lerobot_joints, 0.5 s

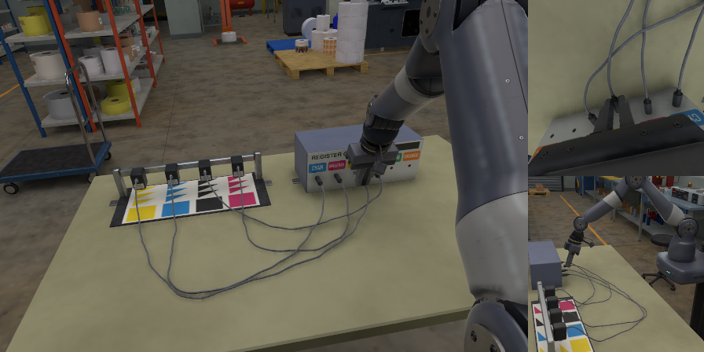R joints 12 55 71 6 37 -16, 654 -108 58, 31 0 -95, 0 100 0, 12. Torso joints 544. Base. Camera -51 247 545, 85 -11 -52, -16 -99 -5
{"j1.pos": 11.8, "j2.pos": 55.0, "j3.pos": 71.0, "j4.pos": 6.4, "j5.pos": 36.6, "j6.pos": -16.2, "grip.pos": 11, "t1.pos": 544.5, "forward.pos": 0.0, "left.pos": 0.0, "turn_left.pos": 0.0}

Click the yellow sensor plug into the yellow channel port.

{"j1.pos": 11.2, "j2.pos": 58.5, "j3.pos": 63.8, "j4.pos": 5.6, "j5.pos": 40.2, "j6.pos": -14.9, "grip.pos": 0, "t1.pos": 544.5, "forward.pos": 0.0, "left.pos": 0.0, "turn_left.pos": 0.0}
